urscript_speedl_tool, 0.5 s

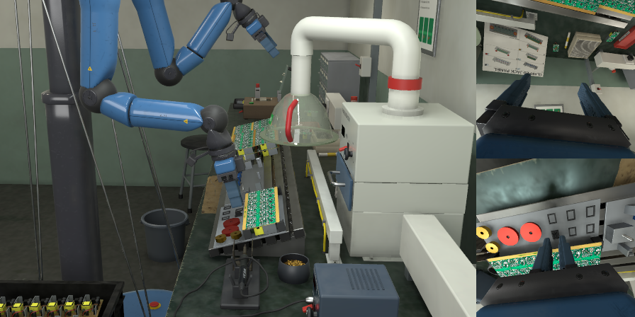R -3 517 1383, 26 97 -2, 4 1 100, 17. L 122 180 1979, 65 75 14, -2 -16 99, 94. Base. Camera 608, 0 28 96, 100 0 0

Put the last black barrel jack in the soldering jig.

speedl(in_tool([0.001, 0.000, 0.042, 0.00, 0.00, 0.00]), a=5) # right
rq_move(209) # right
speedl(in_tool([0.000, 0.000, 0.000, 0.00, 0.00, 0.00]), a=5) # left
rq_move(0) # left
set_base([0.000, 0.000, 0.000])
